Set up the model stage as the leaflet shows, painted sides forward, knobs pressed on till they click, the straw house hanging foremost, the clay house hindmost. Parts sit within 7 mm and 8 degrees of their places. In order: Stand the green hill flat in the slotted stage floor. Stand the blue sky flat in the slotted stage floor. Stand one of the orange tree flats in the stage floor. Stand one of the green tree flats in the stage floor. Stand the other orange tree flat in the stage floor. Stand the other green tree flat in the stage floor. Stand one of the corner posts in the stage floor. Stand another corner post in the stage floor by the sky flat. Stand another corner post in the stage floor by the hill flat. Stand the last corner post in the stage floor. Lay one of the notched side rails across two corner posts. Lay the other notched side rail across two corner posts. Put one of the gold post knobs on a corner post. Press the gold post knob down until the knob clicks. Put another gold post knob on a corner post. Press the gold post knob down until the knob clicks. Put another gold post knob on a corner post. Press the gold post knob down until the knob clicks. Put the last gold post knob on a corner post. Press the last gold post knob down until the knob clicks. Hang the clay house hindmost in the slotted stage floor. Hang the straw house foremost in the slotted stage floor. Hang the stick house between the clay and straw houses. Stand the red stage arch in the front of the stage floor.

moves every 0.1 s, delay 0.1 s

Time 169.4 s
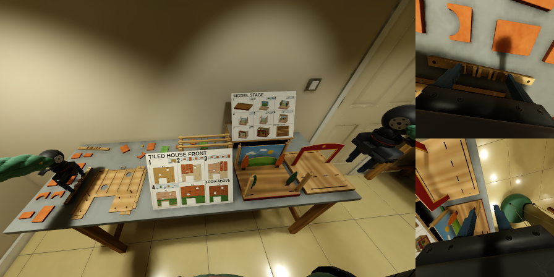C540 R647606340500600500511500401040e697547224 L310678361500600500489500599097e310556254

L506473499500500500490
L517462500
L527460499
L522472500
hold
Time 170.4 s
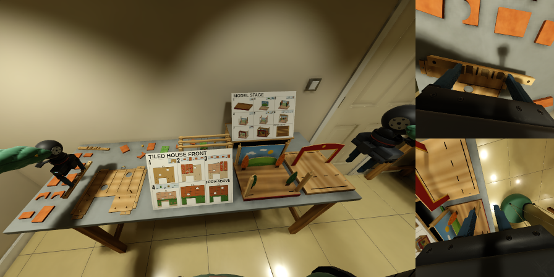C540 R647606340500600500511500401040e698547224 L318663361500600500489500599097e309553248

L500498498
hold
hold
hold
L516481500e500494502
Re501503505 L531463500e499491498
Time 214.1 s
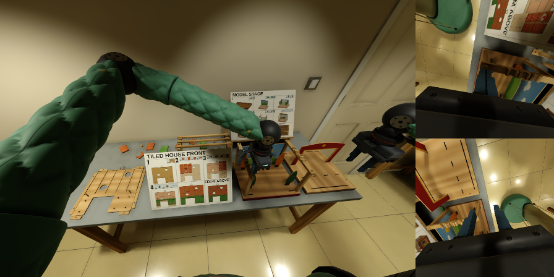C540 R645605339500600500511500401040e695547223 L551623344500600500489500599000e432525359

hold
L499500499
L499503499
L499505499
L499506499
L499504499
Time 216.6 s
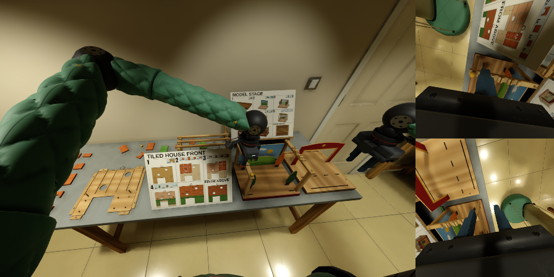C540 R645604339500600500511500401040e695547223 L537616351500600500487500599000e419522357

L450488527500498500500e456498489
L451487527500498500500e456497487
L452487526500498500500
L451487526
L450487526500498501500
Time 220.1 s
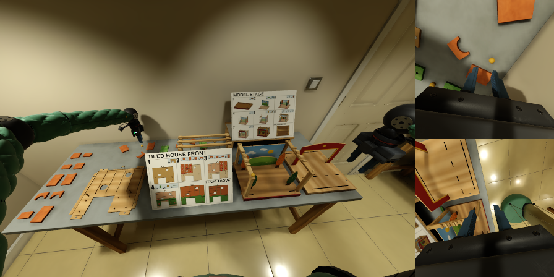C540 R647605339500600500511500401040e697547222 L376665440501600499465501594030e350559325

L494503502
hold
hold
hold
hold
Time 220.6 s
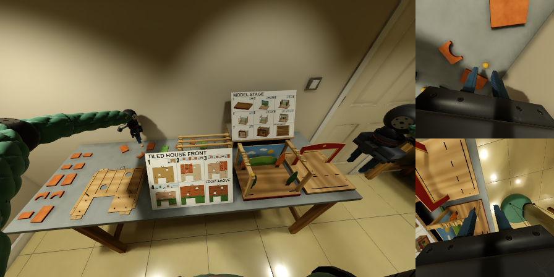C540 R647605339500600500511500401040e697547222 L373667441500600500464500593030e351561326

L500500500
hold
L500499500
hold
hold
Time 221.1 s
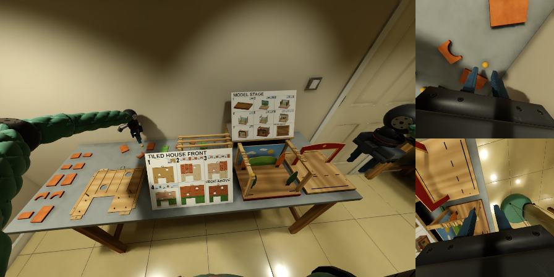C540 R647605339500600500511500401040e697547222 L374667442500600500464500593030e352561326

hold
L499509499
L499520500e515514511
L499527500
L499523500
L499518499
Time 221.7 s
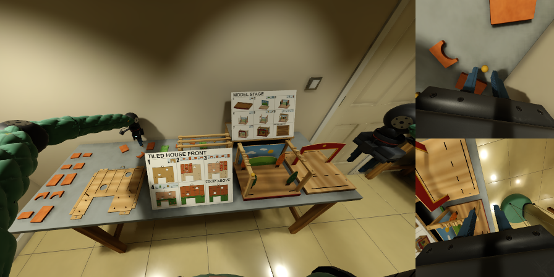C540 R647605339500600500511500401040e697547222 L373675442500600500464500593030e355564328

L499511498
L499505498
hold
hold
L500499499500500500470
hold
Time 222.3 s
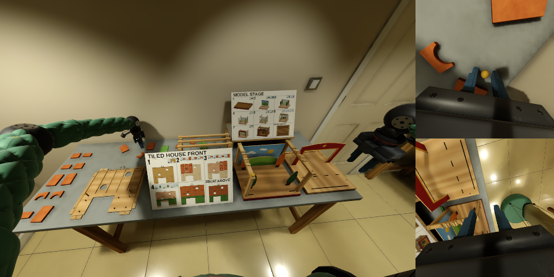C540 R647605339500600500511500401040e697547222 L373680442500600500464500593030e356568329

hold
hold
L499498499
hold
L499496499
L501487498
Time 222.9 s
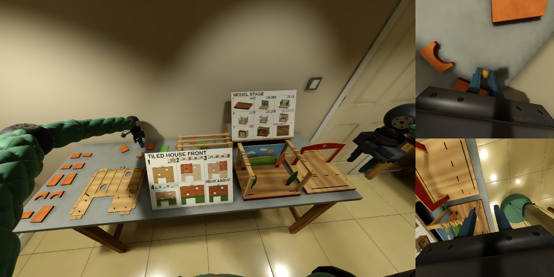C540 R647605339500600500511500401040e697547222 L373680442500600500464500593017e356568329

L504476497
L518468494
L532468490
L544467487
L545468486
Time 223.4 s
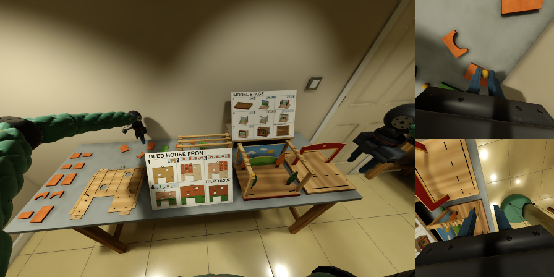C540 R647605339500600500511500401040e697547222 L383667440499600501464499593017e353561327

L546468486e506480506
L546467486
L546468486
L547467486
L546467486
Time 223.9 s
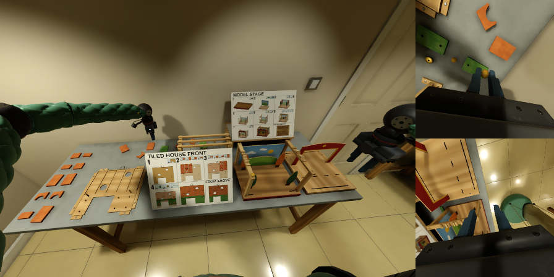C540 R647605339500600500511500401040e697547222 L407651433499600500464499593017e353549328

L546467486
L547466486e516484512
L547467485e518483513
L546467486e518483512
L547467486e520484513
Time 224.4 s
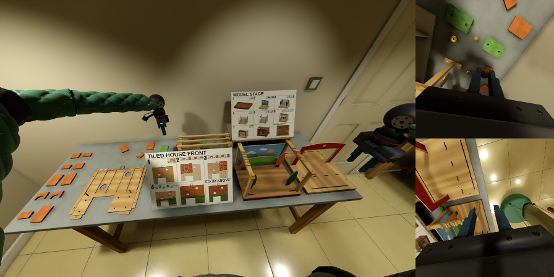C540 R647604339500600500511500401040e696547222 L431635427500600500464500593017e357539331

L547467486
L547469485
L548473485
L551477484
L553484484e533492519
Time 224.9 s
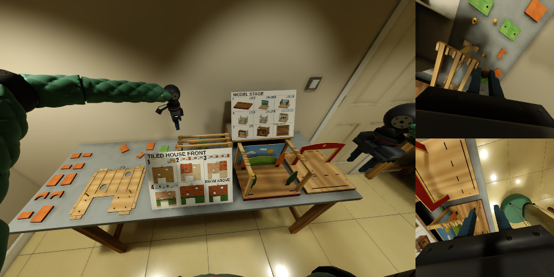C540 R646604339500600500511500401040e696547222 L456620420500600500464500593017e365531336

L555489484e536494520
L555495484e537498520
L554499483e538503520
L555502482e541504520
L556502482500500499500e544504520
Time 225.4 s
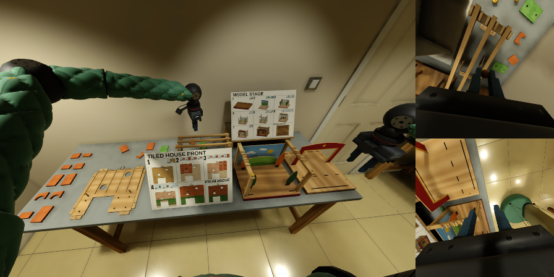C540 R646605339500600500511500401040e696547222 L484617413500600500464500593017e380527345

L554502484
L554501484
L556502483
L554501483
L556502483
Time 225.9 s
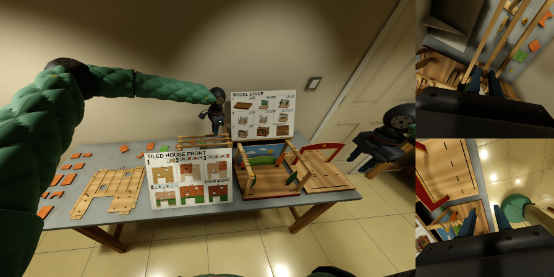C540 R646605339500600500511500401040e696547222 L513619405500600500464500593017e400528353

L555502484e553505512
L555502483
L551502484
L539509487
L524515492
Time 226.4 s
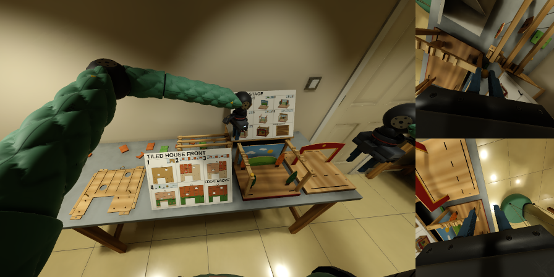C540 R645605339500600500511500401040e695547222 L541621398500600500464500593017e423529358

L510512496
hold
hold
hold
hold
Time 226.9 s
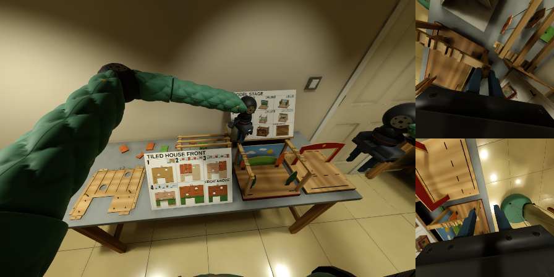C540 R645605339500600500511500401040e695547222 L545625397500600500464500593017e429532359

L500499499
L499501499
L499503498
L499504498
L499503499
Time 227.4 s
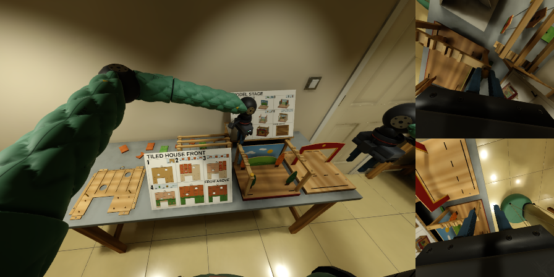C540 R645605339500600500511500401040e695547223 L545626397500600500464500593017e429533360

L499503499
L499503499
hold
hold
hold
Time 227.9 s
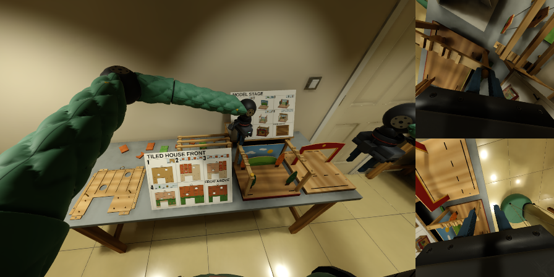C540 R645605339500600500511500401040e695547222 L545628397500600500464500593017e429534360

hold
L499499498
L499498498
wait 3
L499501498
L499503498
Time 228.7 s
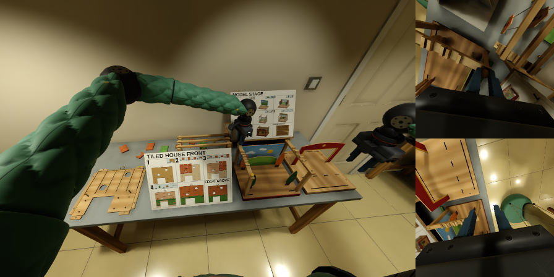C540 R645605339500600500511500401040e695547222 L545628397500600500464500593017e429534360

hold
L499500499500500500514
hold
hold
hold
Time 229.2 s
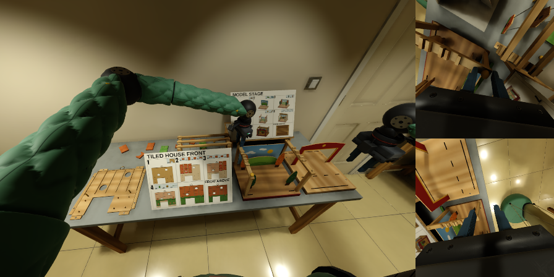C540 R645605339500600500511500401040e695547222 L545630397500600500464500593031e429535360

L499497499
L499491499
L499485499
L498481499
L497483498
L498489498
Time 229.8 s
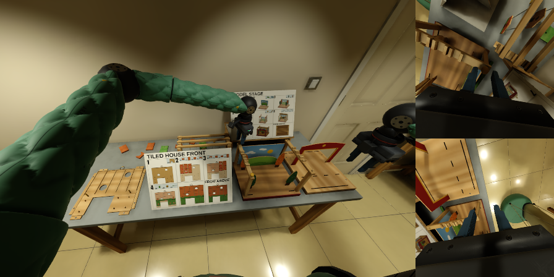C540 R645605339500600500511500401040e695547222 L545624397500600500464500593031e429533359

hold
hold
L499499499500500500469
hold
hold
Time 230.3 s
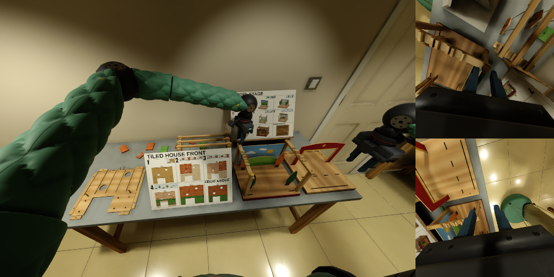C540 R645605339500600500511500401040e695547222 L545623396500600500464500593014e428531359

hold
hold
L499501499
L499504499
L499506499
L499506499
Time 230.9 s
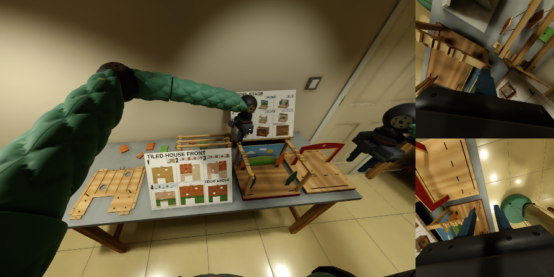C540 R645605339500600500511500401040e695547223 L545624397500600500464500593000e428532359

hold
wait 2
L499503499
L499505499
L498507498
L498509498
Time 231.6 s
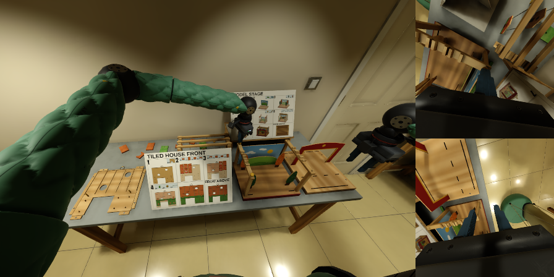C540 R645605339500600500511500401040e695547223 L545626397500600500464500593000e429533360

L498510499
L499511499
hold
L498511498
hold
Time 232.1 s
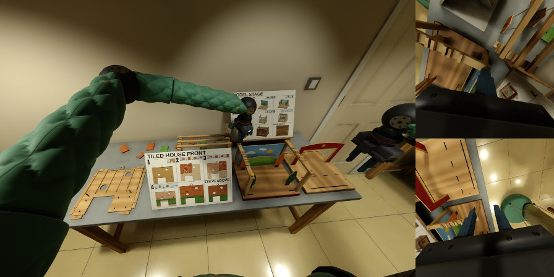C540 R646605340500600500511500401040e696547224 L545626398501600500464500593000e429534361

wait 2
L498501498
L498492498
L499481498e505490499
L499471497
L499461497
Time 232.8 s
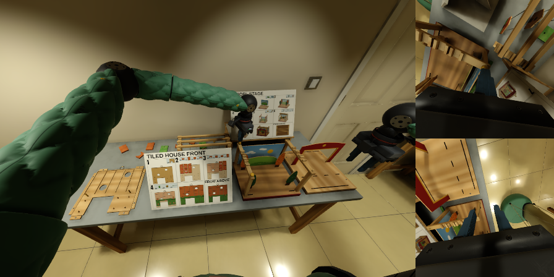C540 R645605339500600500511500401040e695547222 L545621396500600500464500593000e428531359

L498457498
L498457499
L499466499
L500479499
hold
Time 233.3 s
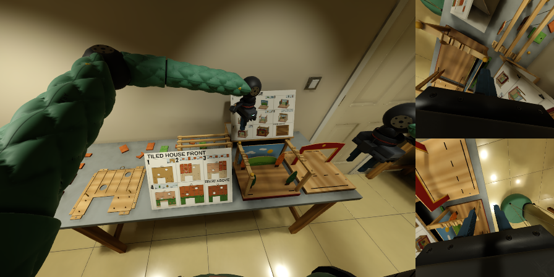C540 R645605339500600500511500401040e695547223 L545603397500600500464500593000e426521358

hold
L499499499
hold
B500497500
B500491500
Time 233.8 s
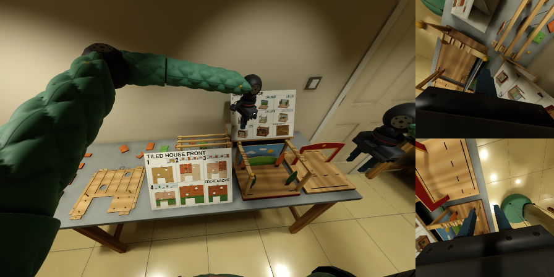C540 R645605339500600500511500401040e695547222 L545602397500600500464500593000e426520357

B500485500
B499479500
B499473500
B499468500
B499463500
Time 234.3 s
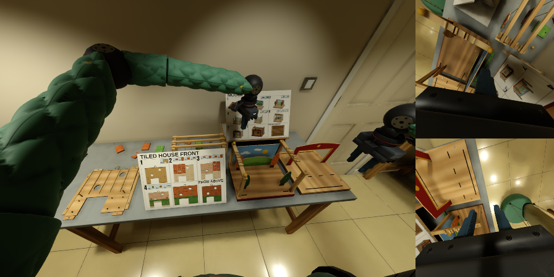C540 R646605339500600500511500401040e694547222 L546602397500600500464500593000e426520357

B499459500
B499457500
B499455500
B499455500
B499456500
